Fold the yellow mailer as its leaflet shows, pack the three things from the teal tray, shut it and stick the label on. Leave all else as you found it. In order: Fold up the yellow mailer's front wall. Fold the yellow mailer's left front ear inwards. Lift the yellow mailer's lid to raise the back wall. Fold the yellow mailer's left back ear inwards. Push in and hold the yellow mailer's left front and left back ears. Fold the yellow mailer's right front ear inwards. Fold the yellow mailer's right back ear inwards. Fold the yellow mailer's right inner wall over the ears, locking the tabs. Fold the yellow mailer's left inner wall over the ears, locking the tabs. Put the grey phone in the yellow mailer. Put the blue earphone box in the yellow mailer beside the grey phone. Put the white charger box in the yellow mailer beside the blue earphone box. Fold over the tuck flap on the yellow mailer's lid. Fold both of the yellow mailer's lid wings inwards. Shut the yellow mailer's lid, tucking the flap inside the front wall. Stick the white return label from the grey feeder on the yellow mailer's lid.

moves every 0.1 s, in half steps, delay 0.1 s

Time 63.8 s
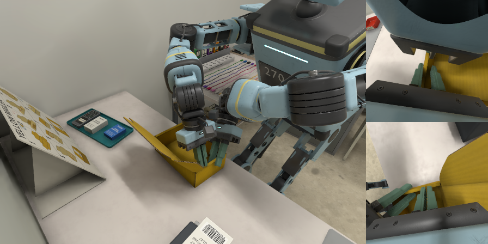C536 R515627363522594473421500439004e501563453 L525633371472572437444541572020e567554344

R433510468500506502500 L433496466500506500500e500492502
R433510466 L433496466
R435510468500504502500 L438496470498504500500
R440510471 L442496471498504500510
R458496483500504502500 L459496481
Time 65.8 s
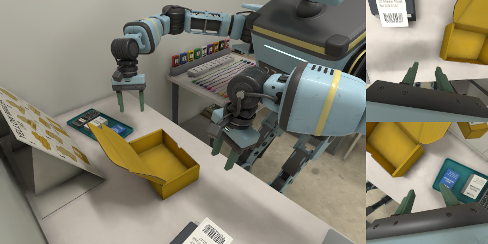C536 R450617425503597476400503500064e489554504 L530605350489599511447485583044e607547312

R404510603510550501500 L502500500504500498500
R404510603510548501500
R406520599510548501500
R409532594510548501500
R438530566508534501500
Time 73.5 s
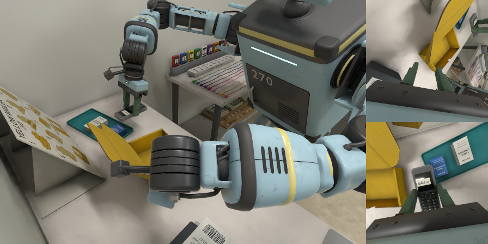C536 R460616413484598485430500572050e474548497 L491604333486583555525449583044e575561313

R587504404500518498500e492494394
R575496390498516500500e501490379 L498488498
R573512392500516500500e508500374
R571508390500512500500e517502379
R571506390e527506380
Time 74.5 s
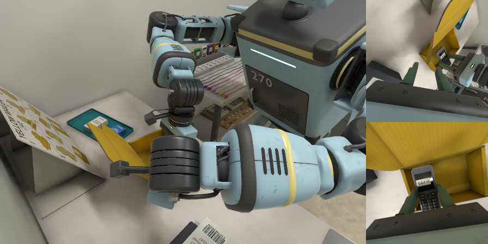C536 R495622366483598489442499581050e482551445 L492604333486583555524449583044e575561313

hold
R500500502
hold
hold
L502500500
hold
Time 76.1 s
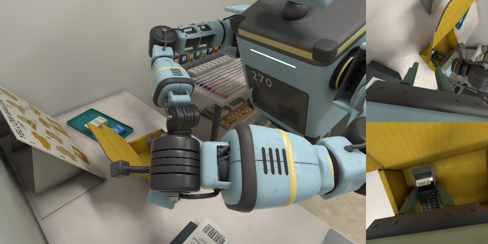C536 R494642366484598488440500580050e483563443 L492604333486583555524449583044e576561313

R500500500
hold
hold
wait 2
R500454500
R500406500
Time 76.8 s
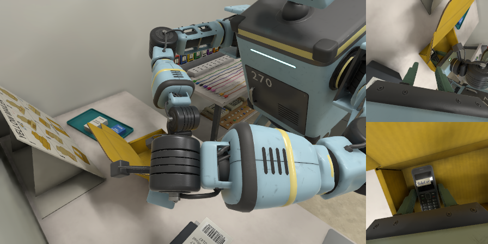C536 R494642366484598488440500580056e483561443 L492604333486583555524449583044e576561313

R497386504500494500500e493432521
R490398517502484500500e490438532
R468428546504464499500e477458559
R449462575508444499531e467480589
R439486590510432499500e467496601
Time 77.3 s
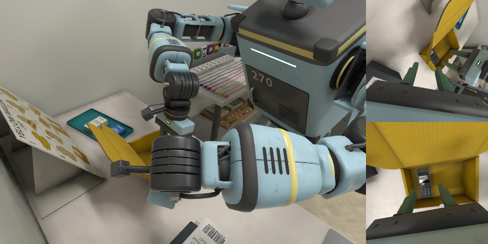C536 R489617373486598487426498567056e478548457 L492604332486583555524449583044e576561313

R439496592510430499500e474500598
R439502592510432499500
R437500593510432501500
R437502593510430501500
R435502589508430499500e498508579
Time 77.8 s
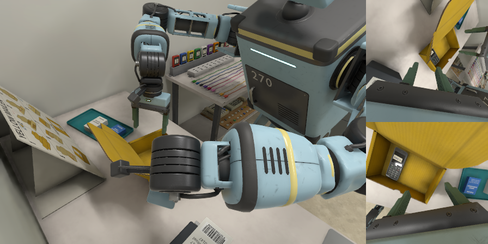C536 R472616397493599489401495510087e473550482 L492604333486583555524449583044e576561313

R424506580510430499500e502504560
R412510566510430501500
R403518547510430501500
R399528533510432501500
R408548522508430501500
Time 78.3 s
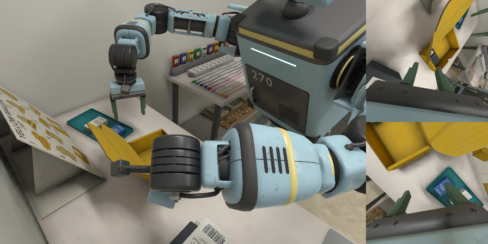C536 R449619415500600495415497448087e472554490 L492604333486583555524449583044e576560313

R424562518508434501500
R455546510506458501500
hold
hold
hold
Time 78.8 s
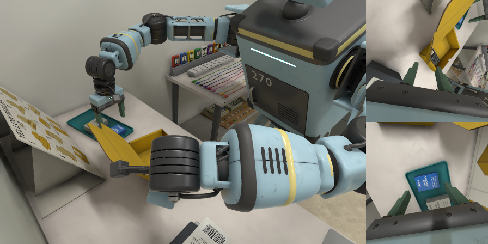C536 R436629418501600500440501420087e472559484 L492604333486583555524449583044e576560313

R500500500
hold
R500510500
R502530500e499506496
R502544500
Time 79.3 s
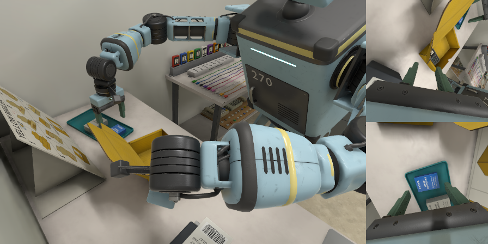C536 R436631418500600500440500420087e472560484 L492604333486583555524449583044e576560313

R500546500
R500542500
R502536502
R500524500
hold
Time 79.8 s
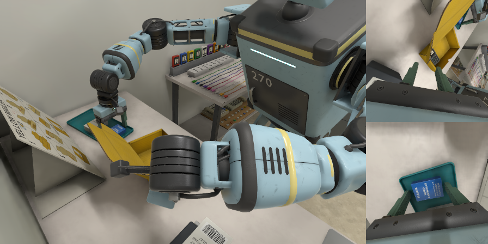C536 R436642418500600500440500420087e472565483 L492604333486583555524449583044e576561313

hold
R500498500500500500497
R500500500500500500496
R500500500500500500497
hold
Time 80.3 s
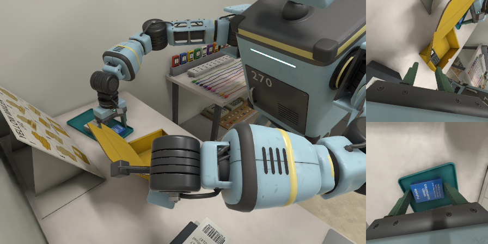C536 R436642418500600500440500420081e472565483 L492604333486583555524449583044e576561313

R500500500500500500497
hold
R500500500500500500497
hold
R500500500500500500497
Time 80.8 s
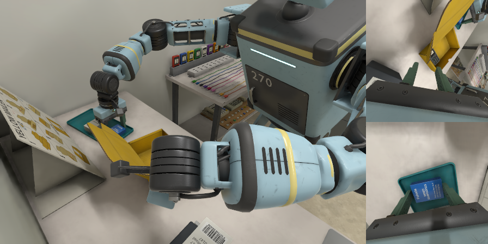C536 R436642418500600500440500420075e472565483 L492604333486583555524449583044e576561313

hold
R500500500500500500497
hold
R500500500500500500497
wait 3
R500480500 L481508510500498498500
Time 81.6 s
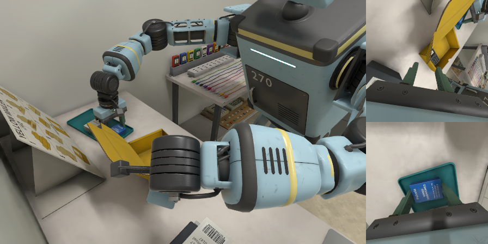C536 R436642418500600500440500420068e472565483 L492604333486583555524449583044e576561313

R500456500 L462514519498496498500
R500420500e500458514 L453518524498494498500
R510400499e500448514 L456516522498494498497
R543408488500506500500e503448520 L474510513
R580436478500512500500 L493502505498498500497
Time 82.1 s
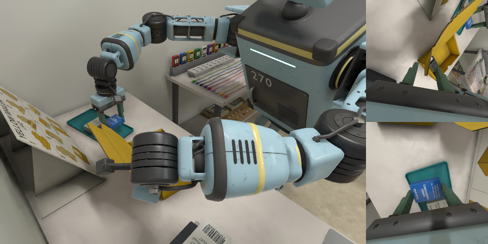C536 R437624417500600500440500420068e472555486 L482608338486583553520450584041e565562322

R605462468500516500500
R610480462500518498500 L502500498500500500497
R600494443500518498500
R587500420500516500500e501490431 L498500500500500500497
R576504403500516500500e506488406
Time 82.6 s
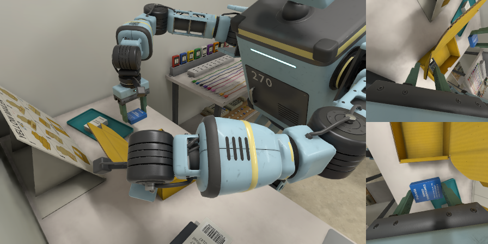C536 R464617406500600500428499430068e472551481 L482608338486584553520450584032e566562321

R570504398500516498500 L500500498500500502497
R567508397500514498500
R562518403500512500500 L500502500500500500497
R547548425e522526419
R529582456e515540448 L500498500500500500497
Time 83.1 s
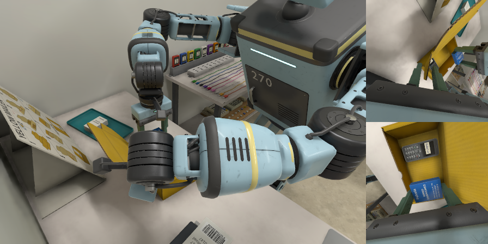C536 R483620380500600500420500440068e478553455 L482608338485584553520450584026e566562321

R512594482e508548471
R501586496e504546487 L500500502500500500497
R498562500
R498540500 L500500500500500500497
R500518500
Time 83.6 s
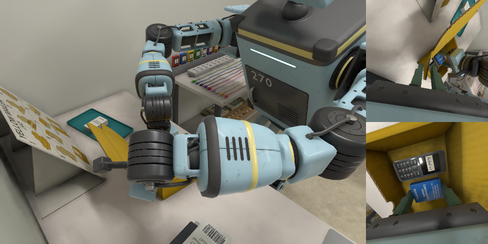C536 R485640377500600500420500440068e479564451 L482608338485584553520450584017e566562321

R500506500500500500509 L500500500500500500497
hold
L500500500500500500497
hold
L500500500500500500497
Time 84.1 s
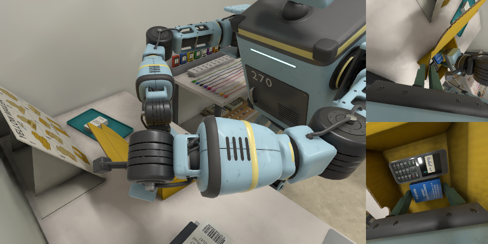C536 R485642377500600500420500440077e479564450 L482608338485584553520450584011e566562321

hold
L500500500500500500497
hold
hold
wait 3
L498500500
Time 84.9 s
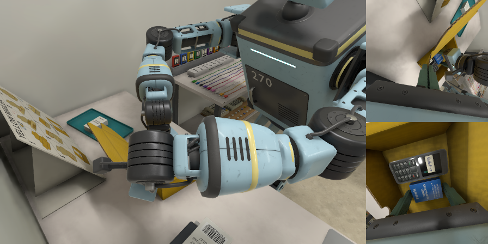C536 R485642377500600500420500440077e479564450 L482608338485584553520450584002e566562321

hold
hold
hold
R502442500
R499388504e492436519
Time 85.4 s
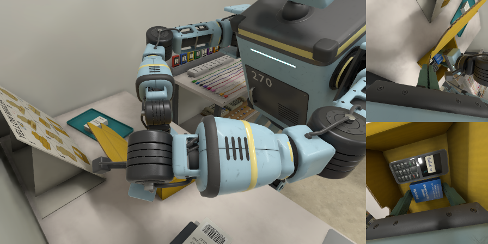C536 R485638377500600500420500440077e479562451 L482608338485584553520450584002e566562321

R485372522500498500500e488426536
R470398550500494500500e483444559
R448440581500490500500e477470588
R433478605500486498518e477488604
R424500617502484498500e482502611
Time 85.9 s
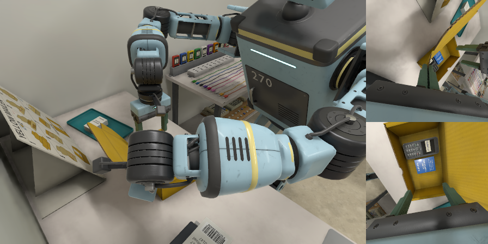C536 R475616393500600500424500435082e474550470 L482608338485584553520450584002e566562321

R420500613500484500500e490504610
R412502602500486500500e498504591
R398500588502486500500
R385500575502484500500
R381508564502484500500
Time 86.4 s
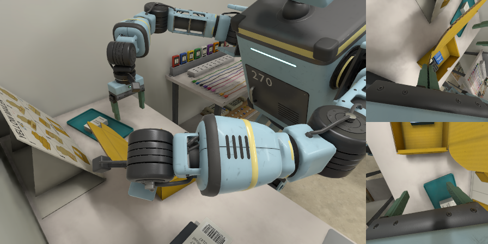C536 R448616418501600500434500424095e473552491 L482608338485584553520450584002e566561321

R377508546500486502500 L500500500
R381518529500486502500e495518460
R396536519500486502500e495524446
R413558515500486502500e496536438
R433560511500490502500
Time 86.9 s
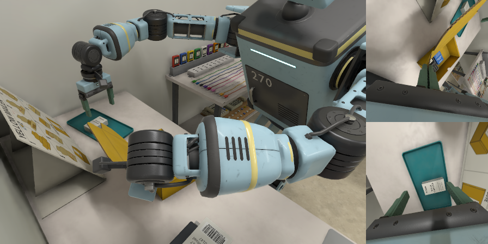C536 R419624427501600500445501417095e472558482 L482608338485584553520450584002e566562321

R462536505500494502500
hold
R499500496
hold
hold
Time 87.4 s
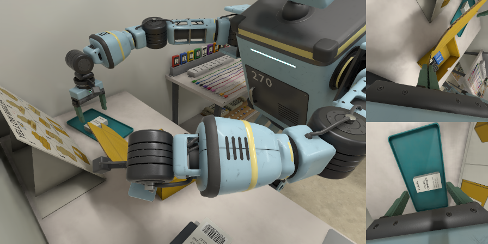C536 R414628427500600500447500415095e472562477 L482608338485584553520450584002e566562321

R500518500
R500534502
R500542500
R500542500
R500536500
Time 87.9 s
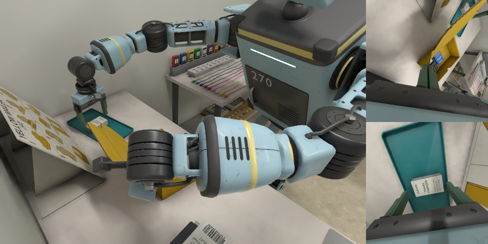C536 R414636427500600500447500415095e473566476 L482608338485584553520450584002e566562321

R500528500
R500516498
hold
hold
R500498500500500500497
hold
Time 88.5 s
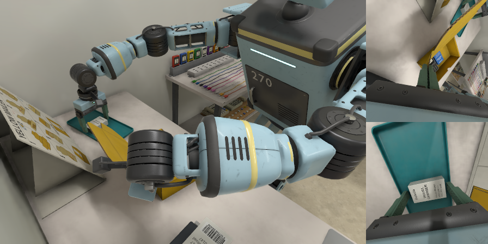C536 R414641427500600500447500415095e473569475 L482608338485584553520450584002e566562321

hold
R500500502500500500497
hold
R500500500500500500497
hold
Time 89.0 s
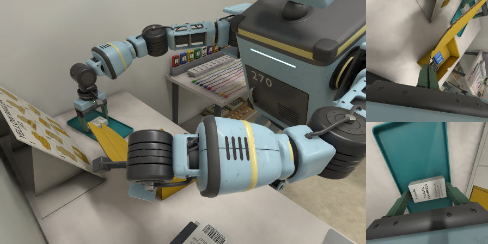C536 R414640428500600500447500415086e473568475 L482608338485584553520450584002e566562321

R500500500500500500497
hold
R500500500500500500497
hold
R500500500500500500497
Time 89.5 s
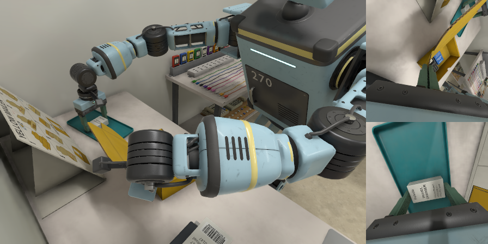C536 R414640427500600500447500415079e473568475 L482608338485584553520450584002e566562321

hold
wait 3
R500482500
R500456500
R504414498e497450521
R512388496e495438525
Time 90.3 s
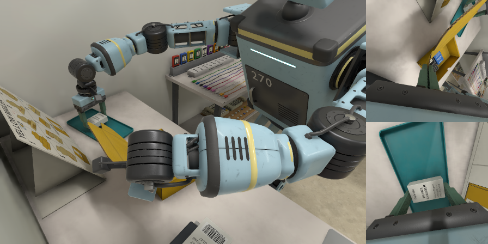C536 R415631427500600500447500415079e472563478 L482608338485584553520450584002e566562321

R540410495500506500500e498444545
R573450491500512500500
R593474486500516498500
R609484472500518498500
R621492456500520498500e503486522
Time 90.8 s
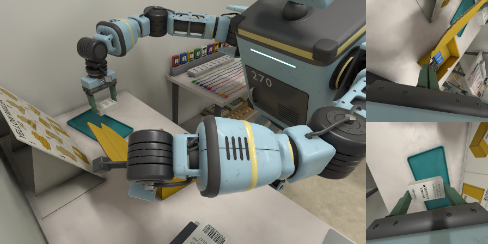C536 R434616424500600500438500422079e472553491 L482608338485584553520450584002e566562321

R626498444500522500500e502482500
R620500432500522500500e499488474
R611502419500522498500e497494448
R599504407500522498500e500494423
R585504392500518498500e506492402
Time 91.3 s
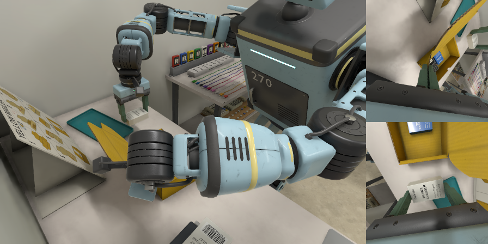C536 R465616406499600500423500436079e473550482 L482608338485584553520450584002e566561321

R571520394500512498500
R550560421
R530586450498502500500
R511594478e504546467
R503580494
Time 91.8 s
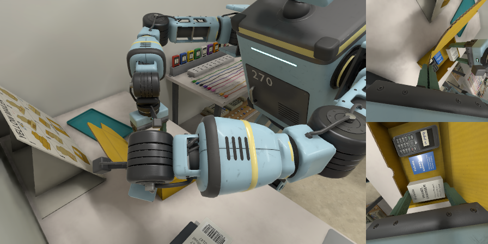C536 R477632388500600500420500440079e475558463 L482608338485584553520450584002e566561321

R500556500
R498534500
R498516502
R500506500500500500509
R500502500
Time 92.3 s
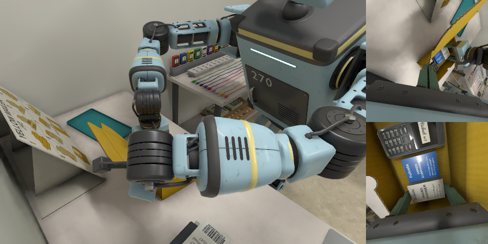C536 R477641388500600500420500440080e475563462 L482608338485584553520450584002e566562321

hold
hold
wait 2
R500446498
R499392496e498442512
R502368484496500497500e501430508
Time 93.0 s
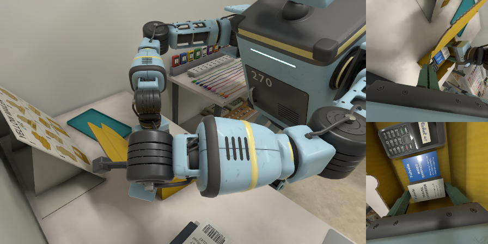C536 R477633387500600499420500440088e475557463 L482608338485584553520450584002e566562321

R507378473491500493460 L502500502498500502500
R505388461491500493460 L507498505491500509500
R507398457491500493464 L513496508484500518500
R510400450491500491500e515462474 L522496511481500527500
R508396449489500491500 L528498515476500531500
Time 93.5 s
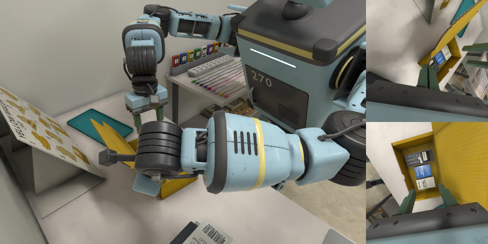C536 R479602379506600492420500440045e477545460 L484606339476586546524459588002e575561313

R507392447489500493500 L531500518472500536500
R508392449489500493500 L533506520469502538500e571484459
R507412457491500493500 L533510522467502539500
R503454477 L533514520469502538500
R499504494 L526516517476500529500
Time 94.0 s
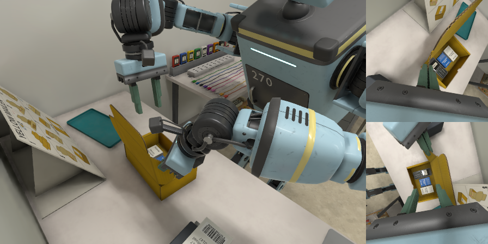C536 R481576366513598483420500440044e483537451 L492604345445580524533495594002e594557302

R498536500 L513514508487500512500
R509546509e488516518
R531536524e486502532
R545526533498500502500
R545534533497500506500
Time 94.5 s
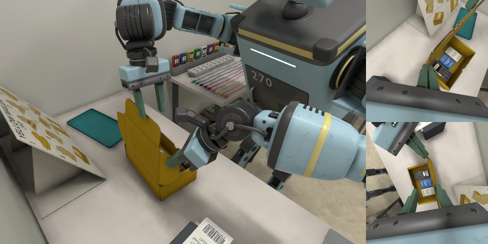C536 R485583369512598483420499440045e479539457 L494605348436575518533506594002e597558301

R536548526492500513500 L497508494499498496500
R523566519485500522500 L497508494
R509576511478500531500
R494580503475502540500
R491548511478500535500e494502529
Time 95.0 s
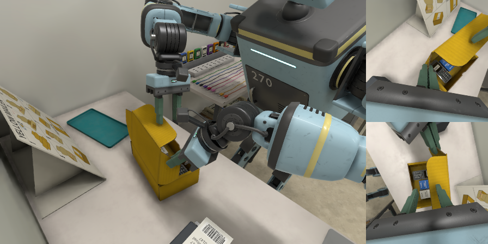C536 R492597374492594467423473442044e476542467 L494605348436575517534507594002e597558301

R497486541488500518500e497476553
R489454568496500501500
R463472585499500490500
R441500590496498482500
R433508591493496475500
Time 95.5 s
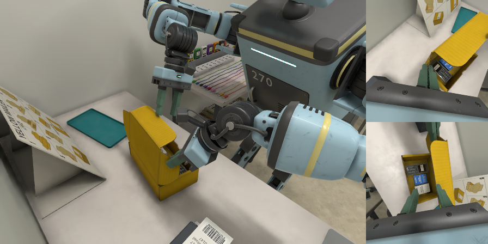C536 R486594389485589458426462445044e474542490 L495605347436575517533507594002e597558301

R433510589492494469500
R430510584492492467500e517538601
R421516561492492467500
R410526522490494469500
R406534488490494471500
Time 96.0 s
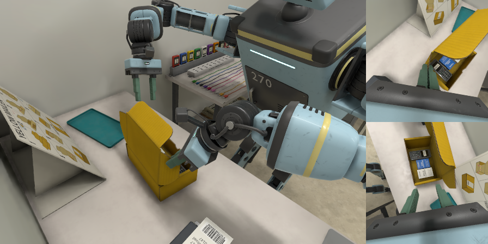C536 R466598409513586451420480443044e476553510 L495605347437576517533507594002e597559301

R413538469492494473500
R428532461493494475500e482528420
R470520455
R510506452498500496500
R532504454
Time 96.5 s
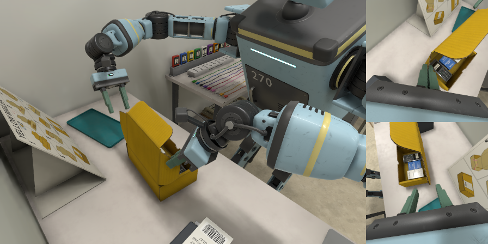C536 R451605399533578447420493440044e472560494 L494605347437576517533507594002e597558301

R531500456500502502460
R519500471502500502460
R505500489500500500463
hold
hold
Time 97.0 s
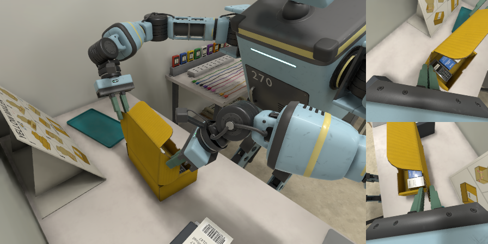C536 R456605392532578447420493441003e472560491 L494605347437575517533507594002e597558301

hold
hold
hold
R508502503500530498500 L501512506500480502500
R515504504496558501500e511474567 L504512512499462504500
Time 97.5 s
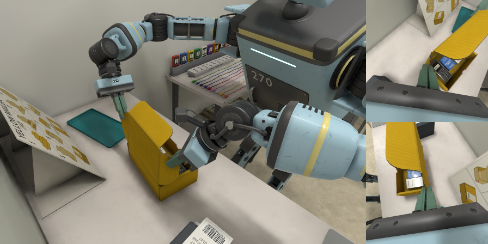C536 R456605392527578443415491447002e472560495 L494605347435575514528506596002e596558302

R519504506494562501500e512464561 L502514516499460506500
R517504504496554499500e511460541 L500514512499466504500
R516504500498550498500e507470523 L499512510501468504500
R516504498498548496500 L499512510501470504500
R518506500498544496500e503498508 L499512510499472504500e470510514
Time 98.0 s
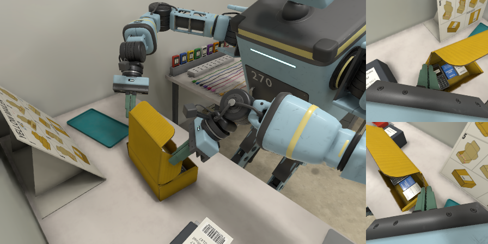C536 R460606394494572431401488497002e475553507 L496605351430571491494507600002e591561304

R516504498499544496500e500514498 L497512508499472504500
R516506496498546496500e496540497 L497512510501470504500
R518510496495552495500e493562481 L498512512499468506500
R519510493493558495500e492570467 L498512512499464506500
R517506490493564495500e488552441 L496512513499460508500
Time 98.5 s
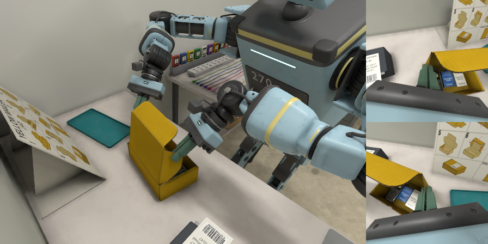C536 R464606394463566435410491543002e475565506 L496606354432568471464504593002e581563309

R519506488491570493500e486538419 L496512513499456510500
R518506486489572491500e487530401 L496512513502454512500
R518506486487568494500e493528396 L496512513500456514500
R522516497481542508500e500536439 L506520513487472524500
R528524511477512527500e507544489 L518528518470492536500
